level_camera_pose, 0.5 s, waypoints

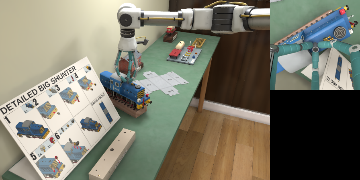R -31 520 964, -1 100 -2, -21 -3 -98, 11, tips 0 -12 198, 11 7 199, -9 6 198. Base. Camera 676, 0 51 86, 100 -1 0
R492630491499600498479497402011t500500500i500500500m500500500 B500500500

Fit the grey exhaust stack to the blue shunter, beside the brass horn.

R493622490499600498479497402035t500488501i509505501m489506501 B500501500
